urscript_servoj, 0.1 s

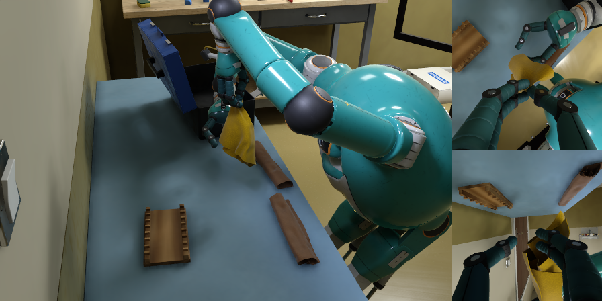R joints 116 85 -86 131 130 -10 -127, 460 -7 159, 21 92 -34, -97 22 0, 30, tips 0 -24 145, 12 23 147, -12 23 147. L joints 144 53 -66 84 -52 109 -62, 438 47 306, -15 -14 -98, -73 -65 20, 0, tips 0 9 144, 12 -3 146, -12 -3 145. Torso joints 337. Base. Camera 688 1075 788, -18 -84 -51, -98 21 0
servoj([2.0331, 1.4810, -1.4924, 2.2785, 2.2693, -0.1706, -2.2120]) # right
rq_move(195) # right
set_thumb([0.000, -0.024, 0.145]) # right
set_index([0.012, 0.023, 0.147]) # right
set_middle([-0.012, 0.023, 0.147]) # right
servoj([2.5142, 0.9272, -1.1587, 1.4697, -0.9079, 1.9024, -1.0857]) # left
rq_move(255) # left
set_thumb([0.000, 0.009, 0.144]) # left
set_index([0.012, -0.003, 0.146]) # left
set_middle([-0.012, -0.003, 0.145]) # left
set_torso([0.337])
set_base([0.000, 0.000, 0.0000])

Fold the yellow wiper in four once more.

servoj([2.0813, 1.4627, -1.5315, 2.2723, 2.2456, -0.1562, -2.1713]) # right
set_thumb([0.000, -0.009, 0.135]) # left
set_index([0.012, 0.012, 0.138]) # left
set_middle([-0.012, 0.010, 0.138]) # left
